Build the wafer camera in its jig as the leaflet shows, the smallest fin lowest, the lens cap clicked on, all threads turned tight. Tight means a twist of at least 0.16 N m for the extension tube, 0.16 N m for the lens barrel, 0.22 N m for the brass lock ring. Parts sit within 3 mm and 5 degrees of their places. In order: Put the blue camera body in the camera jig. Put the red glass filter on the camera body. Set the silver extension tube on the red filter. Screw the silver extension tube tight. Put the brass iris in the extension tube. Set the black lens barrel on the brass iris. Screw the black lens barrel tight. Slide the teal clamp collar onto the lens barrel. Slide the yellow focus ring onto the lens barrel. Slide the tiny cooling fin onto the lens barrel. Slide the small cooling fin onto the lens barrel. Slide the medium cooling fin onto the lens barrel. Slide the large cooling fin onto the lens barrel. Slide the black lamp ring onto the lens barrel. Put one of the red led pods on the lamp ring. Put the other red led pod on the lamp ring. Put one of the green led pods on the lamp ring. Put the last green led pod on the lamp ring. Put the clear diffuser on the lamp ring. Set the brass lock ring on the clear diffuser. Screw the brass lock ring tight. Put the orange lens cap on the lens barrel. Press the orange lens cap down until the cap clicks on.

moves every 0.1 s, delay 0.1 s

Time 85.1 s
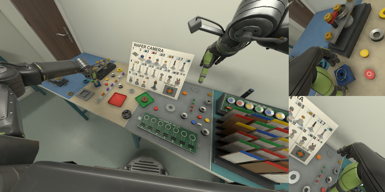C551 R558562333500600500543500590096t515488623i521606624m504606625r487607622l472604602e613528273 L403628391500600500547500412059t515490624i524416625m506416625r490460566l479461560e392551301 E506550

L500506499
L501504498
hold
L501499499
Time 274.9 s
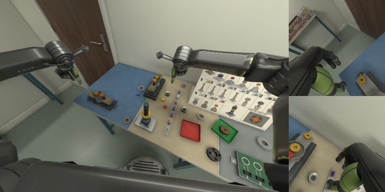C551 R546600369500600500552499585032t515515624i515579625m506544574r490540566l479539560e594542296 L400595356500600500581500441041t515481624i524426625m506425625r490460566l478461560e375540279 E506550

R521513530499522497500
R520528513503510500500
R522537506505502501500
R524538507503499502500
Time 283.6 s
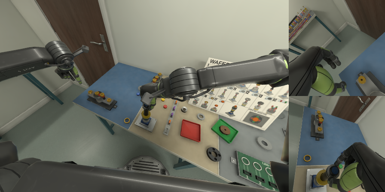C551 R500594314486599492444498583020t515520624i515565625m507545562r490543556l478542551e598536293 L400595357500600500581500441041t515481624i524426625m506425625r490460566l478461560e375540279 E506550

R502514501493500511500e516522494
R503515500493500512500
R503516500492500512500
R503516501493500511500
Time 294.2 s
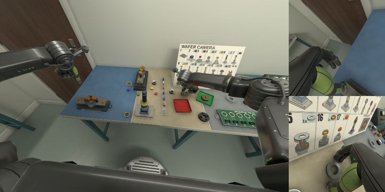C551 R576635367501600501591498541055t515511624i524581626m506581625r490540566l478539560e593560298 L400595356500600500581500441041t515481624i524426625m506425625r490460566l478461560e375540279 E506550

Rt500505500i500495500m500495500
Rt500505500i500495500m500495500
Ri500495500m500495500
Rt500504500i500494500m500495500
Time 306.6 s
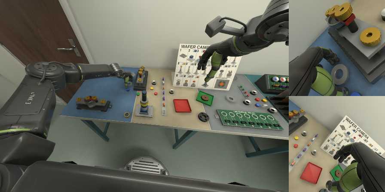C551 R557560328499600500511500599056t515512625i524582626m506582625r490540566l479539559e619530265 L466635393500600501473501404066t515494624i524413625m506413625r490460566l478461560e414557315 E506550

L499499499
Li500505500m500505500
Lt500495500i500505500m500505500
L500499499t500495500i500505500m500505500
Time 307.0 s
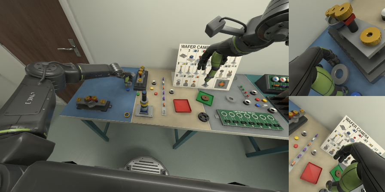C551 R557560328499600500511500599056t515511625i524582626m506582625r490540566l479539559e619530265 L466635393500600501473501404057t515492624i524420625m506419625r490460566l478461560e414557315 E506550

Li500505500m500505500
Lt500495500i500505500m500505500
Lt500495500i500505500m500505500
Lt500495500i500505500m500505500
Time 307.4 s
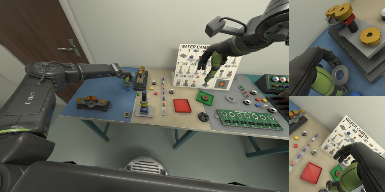C551 R557560328499600500511500599056t515512625i524582626m506582625r490540566l479539559e619530265 L466634393500600501473501404047t515488624i524426625m506425625r490460566l478461560e414557315 E506550

Lt500495500i500505500m500505500
Lt500498500i499500500m500501500
Lt501492500i499502500m500502499r500500499l501500499
L499498499t501486498i499504499m500504498r500500497l501500497
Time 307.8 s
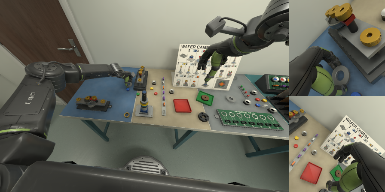C551 R557560328499600500511500599056t515512625i524582626m506582625r490540566l479539559e619530265 L466634393500600501473501404046t515488625i523428625m506427626r490460566l478461560e414557315 E506550

L499490499t501483498i500506499m500506498
L500479499t501485498i500507498m500507498r500500497l501500497
L500463499t500485498i499510498m500509498r500500497l501500497
L500451498
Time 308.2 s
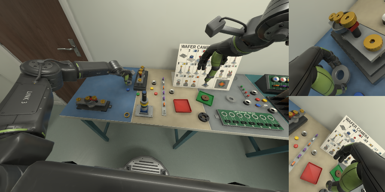C551 R557560328499600500511500599056t515512625i524582626m506582625r490540566l479539559e619530265 L466626393500600502473502404043t515485624i524428625m506427625r490460562l479461556e412552313 E506550

L501444495r500500497l500500498
L504444489t501484498i499508499r500499497l500500498e493470493
L509451476e491471491
L515460463e489474489
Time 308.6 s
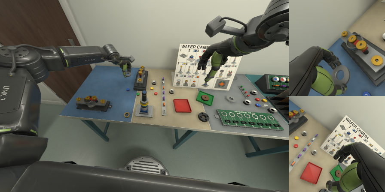C551 R557560328499600500511500599056t515512625i524582626m506582625r490540566l479539559e619530265 L467605390500600502473502404043t515486624i524428626m506427625r491460559l479461553e409543311 E506550

L519470455r499499498l500499499e490478489
L520477450e492481490
L521481448e494483491
L521480448r500498499l500499499e498483492
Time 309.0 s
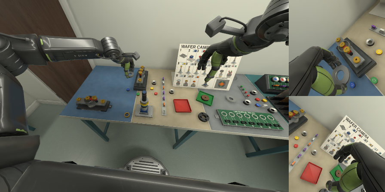C551 R557560328499600500511500599056t515511625i524582626m506582625r490540566l479539559e619530265 L475593370500600502473502404043t515486624i524428626m506427625r490459557l479460552e404532306 E506550

L521481448e501484494
L522481448e505482495
L522481448e509481497
L521485450e511482498
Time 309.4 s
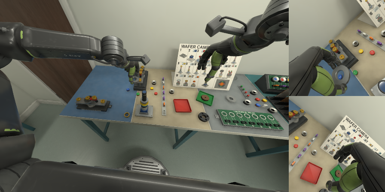C551 R557560328499600500511500599056t515512625i524582626m506582625r490540566l479539559e619530265 L486584345500600502473502404043t515486624i524428626m506427625r490457556l478459551e405522303 E506550

L516496462
L510506475
L504506488
hold
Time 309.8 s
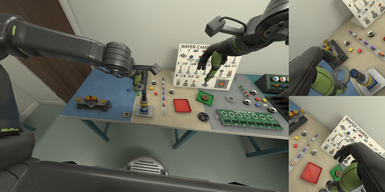C551 R557560328499600500511500599056t515511625i524582626m506582625r490540566l479539559e618530266 L491584334500600502473502404043t515486624i524428626m506427625r490457556l478459551e408520304 E506550

L499500499
hold
L501499499500501499500
L505500497499500495500
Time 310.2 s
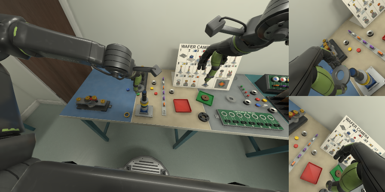C551 R557560328499600500511500599056t515511625i524582626m506582625r490540566l479539559e619530265 L491585334501600502472502404043t515486624i524428626m506427625r490457556l478459551e408520304 E506550

L509502495497500491500
L510504495497500491500
L508505496498500493500
L505504497499500496500
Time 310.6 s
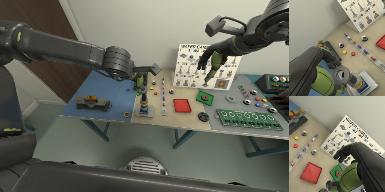C551 R557560328499600500511500599056t515511625i524582626m506582625r490540566l479539559e619530265 L496587332513599498472501404043t515486624i524428626m506427625r490457556l478459551e407524305 E506550

L503503498
L503502498
L502501498501500502500
L502501498502500505500
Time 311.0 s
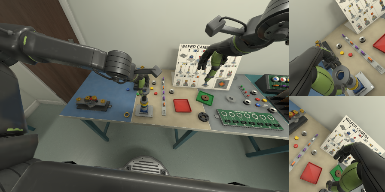C551 R557560328499600500511500599056t515511625i524582626m506582625r490540566l479539559e619530265 L497588332513599498473502404043t515486624i524428626m506427625r490457556l478459551e408524306 E506550

L501501498502500507500
L500501499502500505500
L500500499501500502500
hold
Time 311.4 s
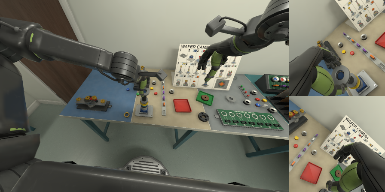C551 R557560328499600500511500599056t515511625i524582626m506582625r490540566l479539559e618530265 L497589332506600500472502404043t515486624i524428626m506427625r490457556l478459551e412522307 E506550

hold
L499502499501500503500t502484498i499509498l500499500
L500507499501500505500
L501511499501500504500
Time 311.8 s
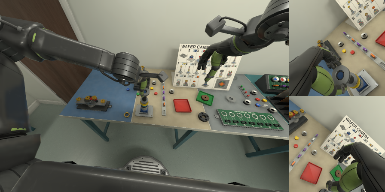C551 R557560328499600500511500599056t515511625i524582626m506582625r490540566l479539559e619530265 L497589332503600501472502404043t515486625i524428626m506428625r490457556l478459551e414522307 E506550

L500514499
L499517498
L499518499e504508505
L499517499e504508505
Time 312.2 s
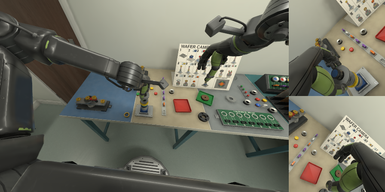C551 R557560328499600500511500599056t515511625i524582626m506582625r490540566l479539559e619530265 L497596332500600502472502404043t515486625i524429626m506428625r490457556l478458551e416524310 E506550

L499515499e503507504
L500510499e502506503
L500507498
L499504499
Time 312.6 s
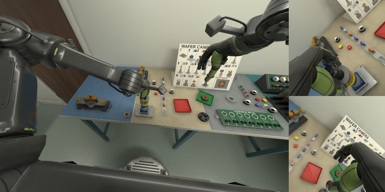C551 R557560328499600500511500599056t515512625i524582626m506582625r490540566l479539559e619530265 L497603332500600502472502404043t515486625i524429626m506428625r490457556l478458551e418527311 E506550

L499503499
hold
hold
hold
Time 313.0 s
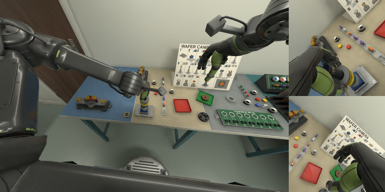C551 R557560328499600500511500599056t515511625i524582626m506582625r490540566l479539559e619529265 L497604332500600502472502404043t515486625i524429626m506428625r490457556l478458551e418528312 E506550

L499500499
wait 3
Lt501492499i499504499m500504499
L500499499t500501500i500501500m500501500
Lt500502500i500498500m500498500
Lt500504500i500496500m500496500
Lt501508500i500486500m500487500r500501502l500501501
L499498499t501508500i500487500m500487500r500500504l500500503
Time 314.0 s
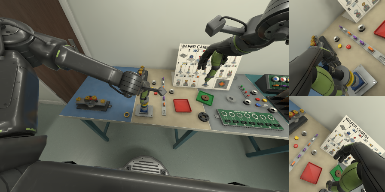C551 R557560328499600500511500599056t515511625i524582626m506582625r490540566l479539559e619529265 L497604332500600502472502404050t515490625i524425626m506424626r490457556l478458551e418528312 E506550

L498495499t500502500m500491500r500501503l500501504
L496491500t500498500m500498500r500502506
L491487502l501503504
L485484503r500500503l501502503
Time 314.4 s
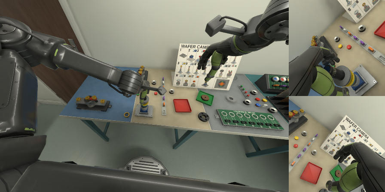C551 R557560328499600500511500599056t515512625i524582626m506582625r490540566l479539559e618529265 L496601332500600502472502404065t515494625i524414626m506414626r490459562l478459555e416527310 E506550

L479485504r500500502l501501503
L477487506r500500502
L484492504l500500502
Lr500500501
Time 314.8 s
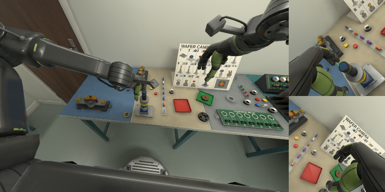C551 R557560328499600500511500599056t515511625i524582626m506582625r490540566l479539559e619530265 L488596334501600502472502404064t515493625i524414626m506414626r490460565l479461559e407525306 E506550

L499499499
hold
R501500499t500494500i500506500m500507501 L498498500
R508505501500501500500t500491500i500509500m500509501 L493491503500499500500
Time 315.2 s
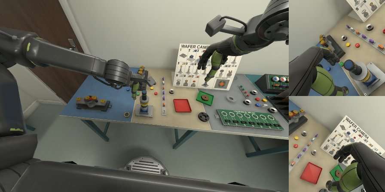C551 R557560328499600500511500599056t515511625i524582626m506582625r490540566l479539559e619530265 L488595334500600502472502404064t515493625i524414626m506414626r490459566l478461560e406525305 E506550

R518512504500503500500m500508500 L485481507500497500500
R531520508500505500500 L476470512500496500500
R540527511500507500500 L470461516500495500500e476488477
R545530512501508500500 L466457518500494500500
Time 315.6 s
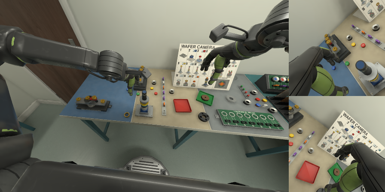C551 R565565330499600500515500599073t515503625i524591626m506591625r490540566l479539559e622534262 L482588338500600501476501403064t515493625i524414626m506414626r490459566l478461560e401523301 E506550

R546531512501507500500 L465456518499493500500i500501500
R547532513500507499500 L466457518499494500500
R546531514501508499500 L468460517500494501500
R546531513501508500500 L474468514500495501500
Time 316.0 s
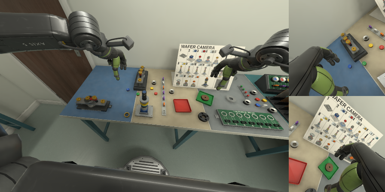C551 R585579336500600500526500597074t515502625i524591626m506591625r490540566l479539559e627543254 L467570346501600500485500401063t515493625i524414626m506414626r490459566l478461560e391520291 E506550

R546531513501508500500e503508491 L482478509
R547531513501508500500 L491488504500499500500
R546530513501508499500 L497496500500499500500
R546531512500508499500
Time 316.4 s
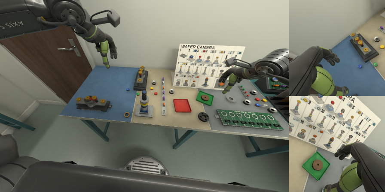C551 R606594342499600501537500593074t515502625i524591626m506591625r490540566l479539559e629548249 L459560350500600500489500401063t515493625i524415626m506414626r490459566l478461560e389519288 E506550

R545531513501508500500
R546531514501508500500
R546530514501507499500
R545530514501508499500
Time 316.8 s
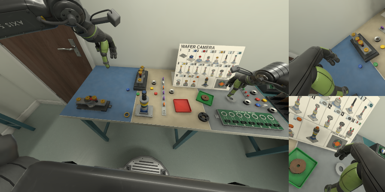C551 R627608348500600500548500588074t515502625i524591626m506591625r490540566l479539559e628552251 L459560350500600500490500401063t515493625i524415626m506414626r490459566l478461560e389519288 E506550

R544530513501508500500
R537525511501506500500
R529519509501505499500 L499499499
R515509505501503499500
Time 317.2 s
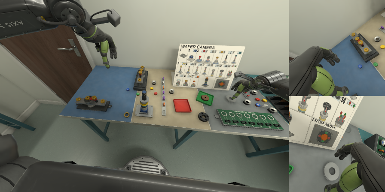C551 R648622353500600501557499582074t515502625i524591626m506591625r490540566l479539559e625557260 L459560350500600500490500401063t515493625i524415626m506414626r490459566l478461560e389519288 E506550

R503502502
R498498500
hold
hold
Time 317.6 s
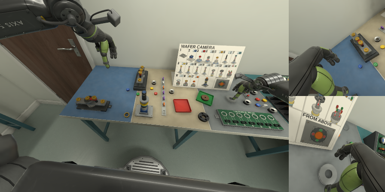C551 R650624355501600501559498581074t515502625i524591626m506591625r490540566l479539559e625557260 L459560350500600500490500401063t515493625i524415626m506414626r490459566l478461560e389519288 E506550

hold
R498498500e499495502
R498497500e499497504
hold
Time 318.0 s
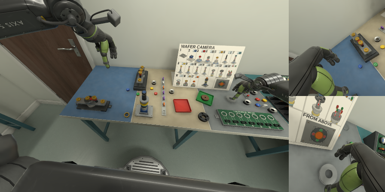C551 R650624355501600502559498581074t515502625i524591626m506591625r490540566l479539559e625556261 L459560350500600500490500401063t515493625i524415626m506414626r490459566l478461560e389519288 E506550

hold
hold
R502507496
R504517495
R503519496
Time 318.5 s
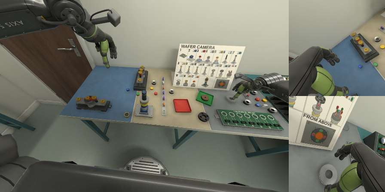C551 R650625354501600501559498581074t515502625i524591626m506591625r490540566l479539559e625557261 L459560350500600500490500401063t515493625i524415626m506414626r490459566l478461560e389519288 E506550

R500516499
R499512499
R499509498
R499506499
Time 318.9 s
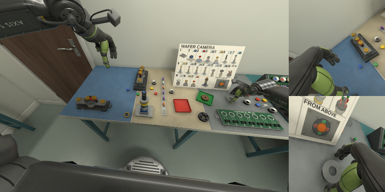C551 R651633354501600501559498581074t515502625i524591626m506591625r490540566l479539559e624559262 L459560350500600500490500401063t515493625i524415626m506414626r490459566l478461560e389519288 E506550

R499503499
hold
hold
Rt500504500i500496500m500495500
R499499499
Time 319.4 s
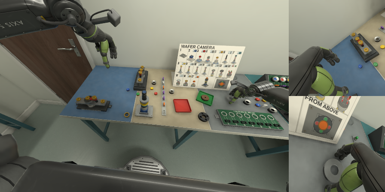C551 R652635354501600501559498581074t515503625i524591626m506591625r490540566l479539559e624560263 L459560350500600500490500401063t515493625i524415626m506414626r490459566l478461560e389519288 E506550

R499498499m500495500
Rt500504500i500496500m500495500
Rt500504500m500495500
Rt500504500i500496500m500495500
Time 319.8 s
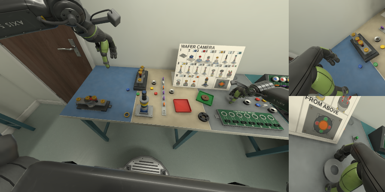C551 R651635354501600501559499581065t515506624i524586626m506585625r490540566l479539559e624560262 L459560350500600500490500401063t515493625i524415626m506414626r490459566l478461560e389519288 E506550

Rt500504500i500496500m500495500
Rt500504500i500496500m500495500
Rt500505500i500495500m500495500
Ri500495500m500495500
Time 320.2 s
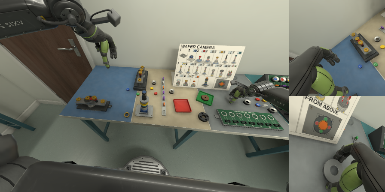C551 R651635354501600501559498581057t515509624i524581626m506579625r490540566l479539559e624560262 L459560350500600500490500401063t515493625i524415626m506414626r490459566l478461560e389519288 E506550

Rt500499500i500495500m500499500
Rt500504500i500499500m500499500
R499497499t501510499i499497499m500497499r500500498l500500498
R499489499t501517499i499495499m500494498r500500497l501500497
R496479498i499493499m500493498
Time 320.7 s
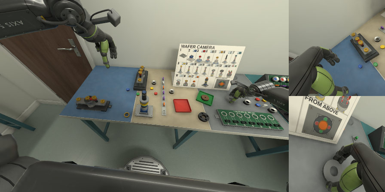C551 R651633353501600501559498581052t515511624i524579625m506577625r490540564l479539558e624560262 L459560350500600500490500401063t515493625i524415626m506414626r490459566l478461560e389519288 E506550

R485470493500499500500t501516498i499491499m500491498r500500497l501501497
R471466485500498500500r500500497
R458470479500497500500l500500498
R450478475500496500500i499492499r500500497l500500498
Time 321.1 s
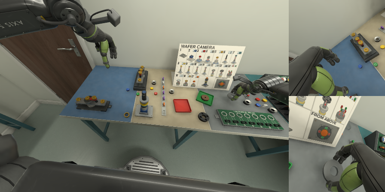C551 R640621348501600502557498582051t515511624i524578625m506576625r490540561l479540555e628555253 L459560350500600500490500401063t515493625i524415626m506414626r490459566l478461560e389519288 E506550

R447484474500496500500
R446486474499496501500t500516498r500501497l500501498
R446486474499496501500
R447486474499496500500
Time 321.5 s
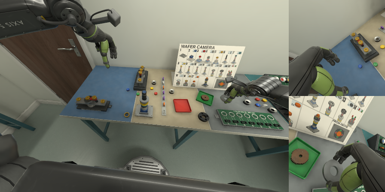C551 R618615338501600502552498585051t515511624i524578625m506576625r491541558l479541552e630554244 L459560350500600500490500401063t515493625i524415626m506414626r490459566l478461560e389519288 E506550

R447486474499496500500r499501499l500501499e500496496
R446485474500496501500e499495501
R446485474500496501500e498496506
R446486474499496500500r500501499e497495513
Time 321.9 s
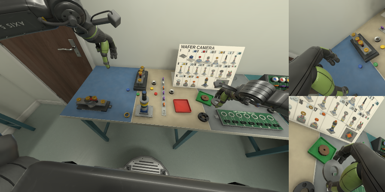C551 R595609327501600503547497588051t515511624i524578625m506576625r490542557l478542552e630553244 L459560350500600500490500401063t515493625i524415626m506414626r490459566l478461560e389519288 E506550

R445486477499496500500
R443486482499496500500
R442485490499496501500
R442484497499496500500
